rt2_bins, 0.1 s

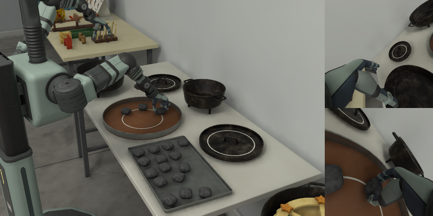R 635 -16 766, 0 0 -100, 99 -16 0, 39, tips 12 12 104, 20 64 106, 5 64 105, -8 36 47. L 564 397 1068, 1 0 -100, -100 -1 -1, 81, tips 13 11 103, 20 -89 104, 5 -89 105, -9 -34 56. Base. Camera -445 -1361 1675, 56 69 -46, 78 -63 0

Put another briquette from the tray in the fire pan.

0 128 128 128 128 128 128 129 128 123 128 128 130 128 128 130 128 128 128 128 128 128 128 128 128 128 0 128 128 128 128 128 128 128 128 128 128 128 128 128 128 128
